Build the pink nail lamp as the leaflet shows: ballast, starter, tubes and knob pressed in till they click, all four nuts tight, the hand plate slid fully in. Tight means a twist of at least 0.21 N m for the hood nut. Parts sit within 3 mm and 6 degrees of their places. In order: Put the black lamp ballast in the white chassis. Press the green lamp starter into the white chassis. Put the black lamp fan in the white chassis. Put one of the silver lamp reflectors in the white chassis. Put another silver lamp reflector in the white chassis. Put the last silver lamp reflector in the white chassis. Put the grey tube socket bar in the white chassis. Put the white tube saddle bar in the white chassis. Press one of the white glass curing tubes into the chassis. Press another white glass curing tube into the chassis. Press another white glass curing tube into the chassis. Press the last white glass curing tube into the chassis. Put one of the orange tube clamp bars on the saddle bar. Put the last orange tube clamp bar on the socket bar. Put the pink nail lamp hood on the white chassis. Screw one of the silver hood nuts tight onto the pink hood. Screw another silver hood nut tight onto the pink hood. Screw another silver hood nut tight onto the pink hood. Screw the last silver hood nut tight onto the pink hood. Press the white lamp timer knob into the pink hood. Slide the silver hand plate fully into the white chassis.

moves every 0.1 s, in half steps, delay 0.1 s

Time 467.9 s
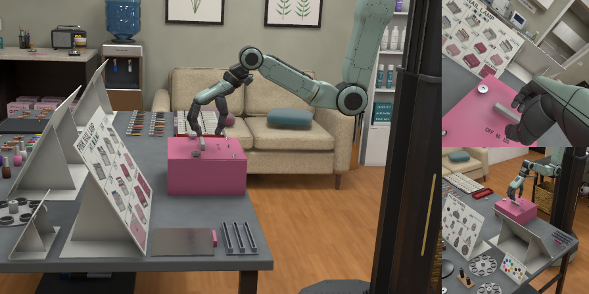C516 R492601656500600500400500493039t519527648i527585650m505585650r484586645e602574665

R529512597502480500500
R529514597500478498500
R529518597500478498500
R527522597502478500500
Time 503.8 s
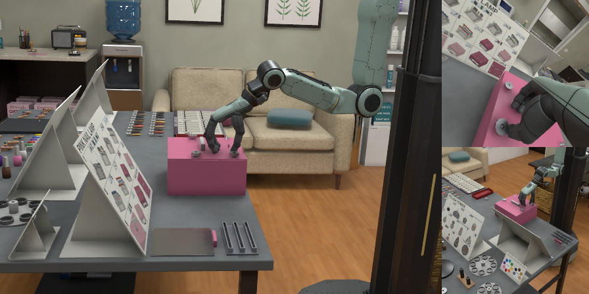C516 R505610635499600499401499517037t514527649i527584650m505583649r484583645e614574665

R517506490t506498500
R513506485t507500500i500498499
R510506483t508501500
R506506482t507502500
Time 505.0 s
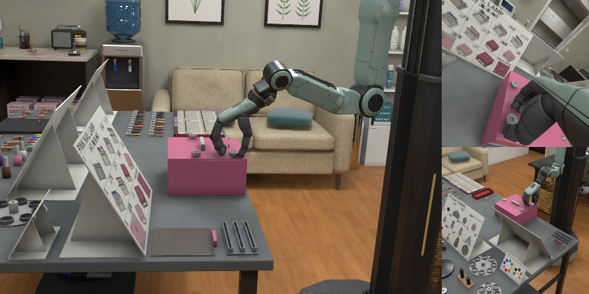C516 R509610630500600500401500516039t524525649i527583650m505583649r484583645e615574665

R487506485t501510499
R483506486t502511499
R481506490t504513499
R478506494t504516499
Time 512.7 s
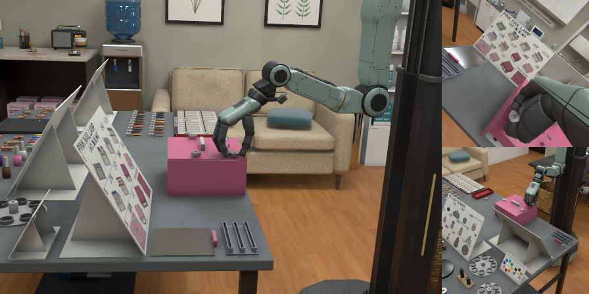C516 R511610629499600500405499470030t523531649i527582650m505578650r484575645e619574667

R500508502500482500500t497499500i500495500
R498508502500504500500t496499500i500498500m500499500
R500508502500522500500t497511497i500495498m500497498r500497500
R500508502500532500500t499524493i499490496m500494497
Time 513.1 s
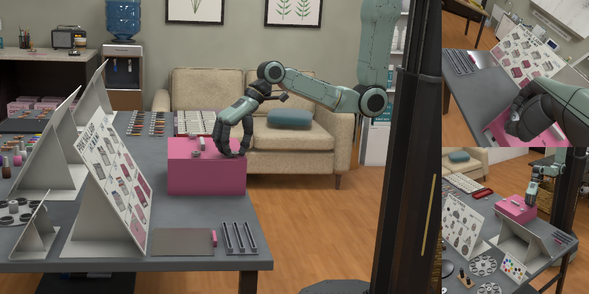C516 R511610629500600499411499455023t523533649i527575650m505574650r484573645e618574666

R500508502500534500500t502531489i499486495m501491496
R498506502502534500500t503529490
R498506502502534500500t505528490m501489496r500499500
R498506504500536500500
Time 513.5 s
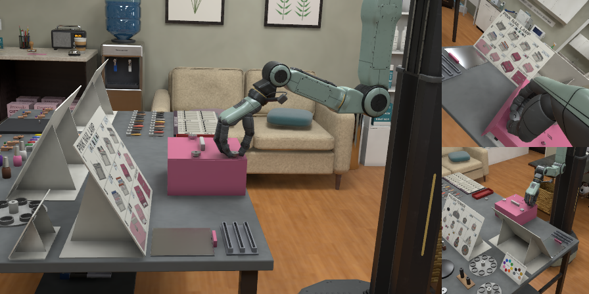C516 R512611629500600500402500479019t519536648i527574649m505574650r484571645e619574667

R498506504500536500500t508529490
R498506504500536500500t508528490
R498506504500536500500t510527491i499488496
R498506504502528500500
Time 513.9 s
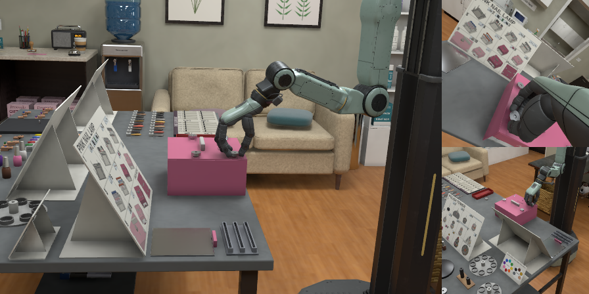C516 R512611629500600499400500505018t517536648i528573649m505574650r484570645e618574667

Rt511526492i499490497m500490497
R497506506t511525492i498491497
Rt512524492
Rt511522494i498492497m501492497
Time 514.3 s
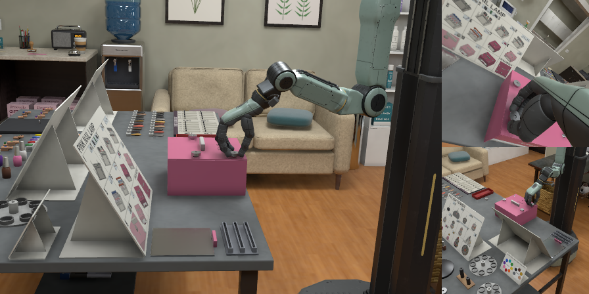C516 R511611629500600500401500516018t517536648i528573649m505574650r484570645e617574666

Rt505511498i499496499m500496499
Rt499500500i501500500m500501500
Rr500501500
Rt498500500i500501500m500501500
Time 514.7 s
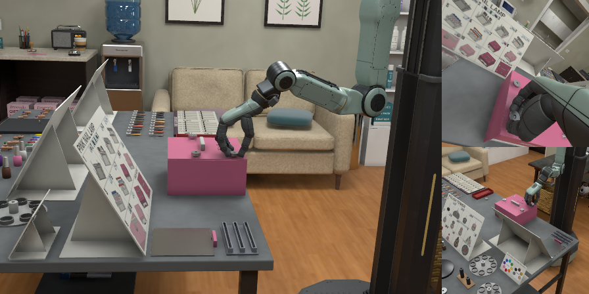C516 R511610629500600500401500516020t519535648i528574649m504574650r484570645e617574666

Rt499500500m500501500r500502500
Rt498499500i500502500m500502500r500502500
Rt498497499i500504500m500505500r500504500
Rt498496499m500504500
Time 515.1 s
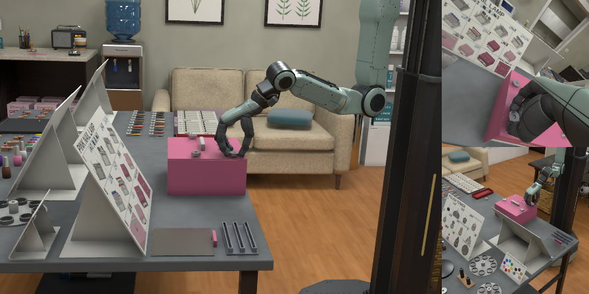C516 R511610629500600500401500517024t519533648i529576649m505576650r484572645e616574666

Ri500502500
Rt498497500r500501500
Rm500502501
R502506502
R502506500500488500500t501499501i498503500m501503500r500506500
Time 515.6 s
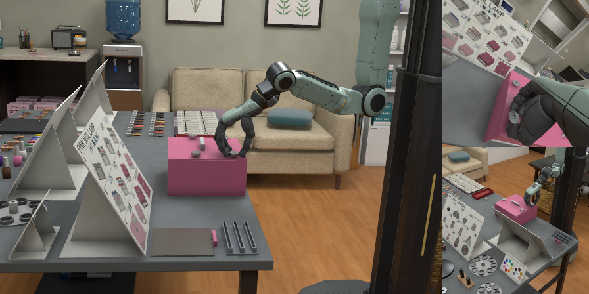C516 R511611629499600500401499517028t517530647i529577649m505578649r484575645e617574666

R502506500500468500500t502503500i498500500m501501500
R502506502500456498500t502507500i499497500
R502506504500454500500t501511498i500494499m500495499r500498500
R502506502500456500500t501518496i500490498m500493499r500494500
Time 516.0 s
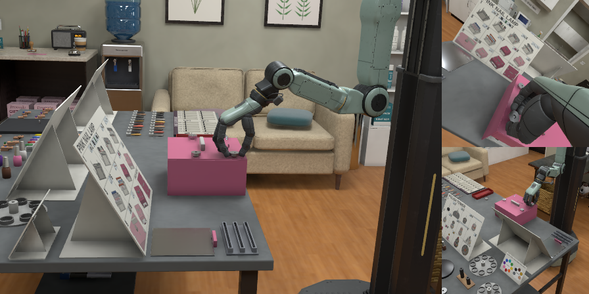C516 R511611629500600500400500492026t520533648i527577649m506579649r484581645e618574667

R500506502500456500500t501524492i500488496m500492497r500494500
R498506502500468500500t500523492i500487496
R496506502500486500500t499525492i499485496m500493498r500496500
R496504502502504500500
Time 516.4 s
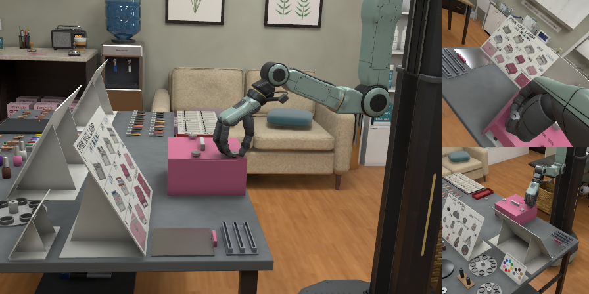C516 R512611629500600499406500466018t524537647i527575649m505574648r484574645e619574666

R498506502502522500500t497524492
R498506502500532500500t497525491i500486495
R496506504500534500500
R496506504502534500500
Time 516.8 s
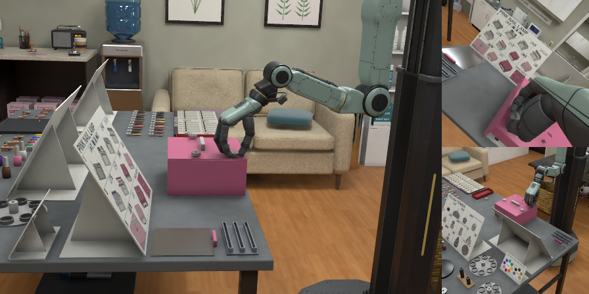C516 R512611629500600499402499483018t520537648i527574649m505575649r484572645e620574667

R496506504502534500500
R495506506500534500500t503525492i499488496m501492497
R495506506500534500500
R497506506502526500500t507525491m501491496
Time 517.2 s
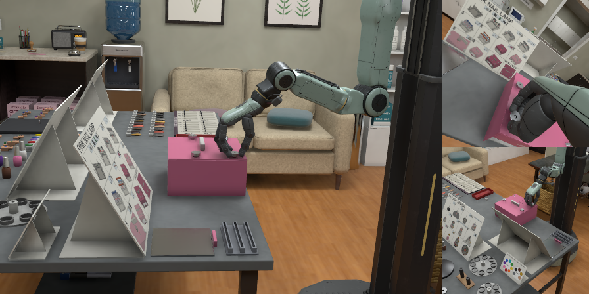C516 R512611629499600499400500508019t516536647i528572649m505576650r484572645e618574667

R497506506502514500500
Rt510526491i498490496
hold
hold
Rt511524493m500491497
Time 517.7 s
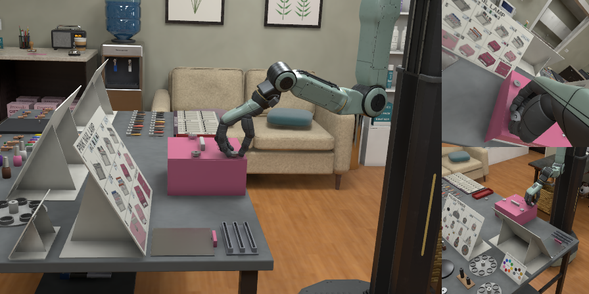C516 R512611629500600500401500516018t515536647i528573649m506576649r484572645e617574666

Rt505512497i499495498m500496498
Rt499500500i501500500m501500500
R497506506500502500500t500499500i500501500m500501500r500501500
R497506506m500501500
Rt500500499i499501500m500501500r500502500
Rt499500500i500501500m500502500r500502500
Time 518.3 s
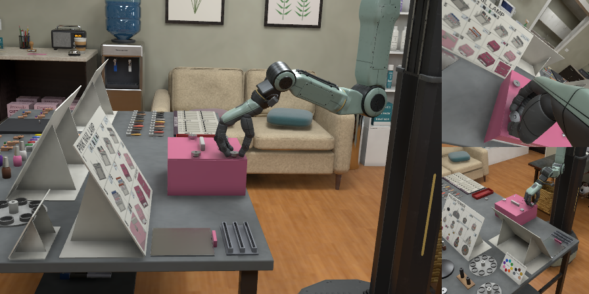C516 R511611629500600499401500517023t516534647i528574649m506577649r484572645e616574666

Rt499499500i500502500m500503500r500503500
Rt499499500m500504500
Ri500502500m500502500
R502508502t498499500
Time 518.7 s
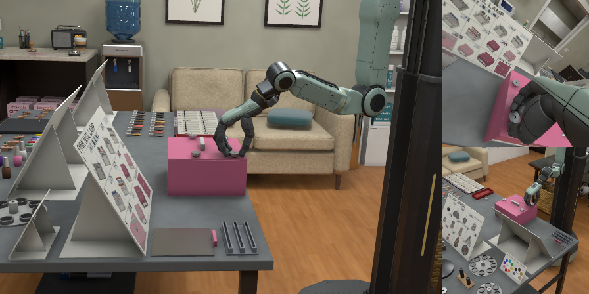C516 R511611629500600499401500517026t516533647i528576649m506580649r484575645e616574666

R502508502500484500500t498499500
R502508502502460500500
R502508504502446500500t503498502i499504501m500501501r500505500
R502508504500444500500t504502501i499501501r500501500
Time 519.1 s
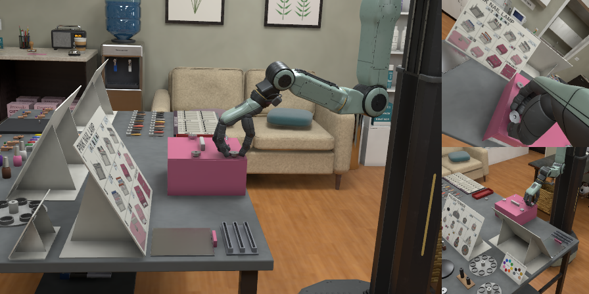C516 R511611629500600500400500497027t516532647i528578649m506580649r484576645e618574667

R502508504500446500500t503506500i499498500m500499500
R500510502500446500500t500506499
R500510502500444500500t499514496i500492498m500496498r500499500
R498510502500442500500t499523493i500489497m500494498
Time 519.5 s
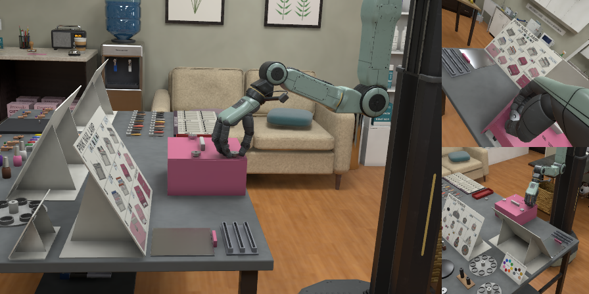C516 R512611629500600500410500457024t523535648i527577649m506580649r484577645e618574666

R496508502500456500500t499525492i500487496m500494498
R496508504500480500500t498525492i500486496m500494499r500499500
R494508501500504500500t497525492r500497500
R494508501502524500500t496524492
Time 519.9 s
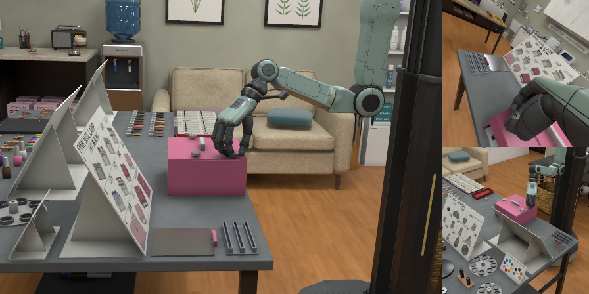C516 R512611629500600499423500436018t525538647i528575649m505576648r484576645e614574665

R494508499502536502500
R494508501500538502500m500494498
R492508501500538500500
R492508501502538500500
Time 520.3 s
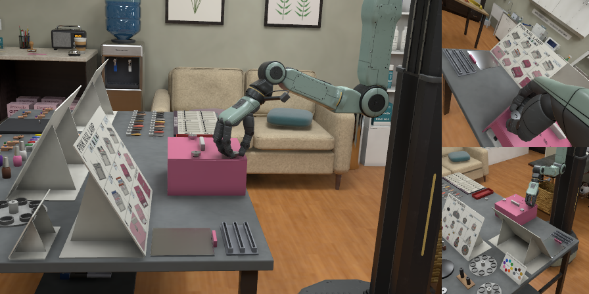C516 R512611629501600499409500458018t521538648i528573649m505577649r484574645e618574666

R492508503502538502500t502527491i498488496m501491497r500498500
R493508505500540502500
R493508505500540502500t505527491
R493508505502540502500
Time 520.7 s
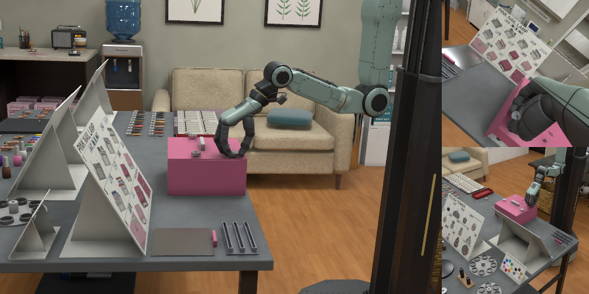C516 R512611628500600499401500489017t517538648i527571648m506577649r484572645e619574667

R493508507502540500500t508527490i499490497m500489496
R493508505500538500500
R493508505500530502500t510528490
hold
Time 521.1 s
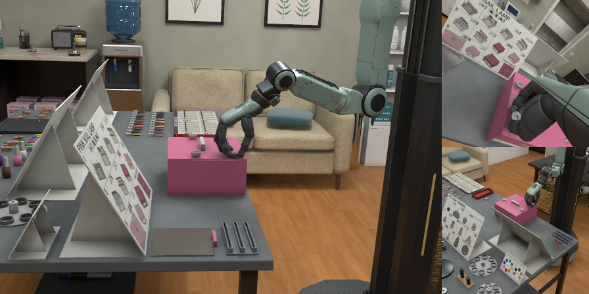C516 R511611628500600499401500513017t516537648i527570648m506578650r484572645e617574666

hold
Rt512529490i499493498
hold
Rt509522493i499495498m500492497
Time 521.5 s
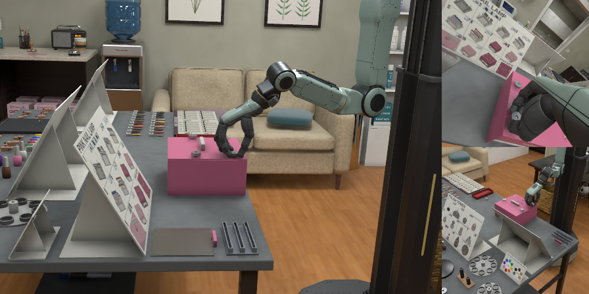C516 R511611628500600499401500516017t517537648i527570649m506577650r484572645e616574666

Rt503507498i500498499m500497499
Rt499500500i500500499m500501500
Rt499499500r500501500
R497510506502502500500t499500500i500501500m500501500r500502500
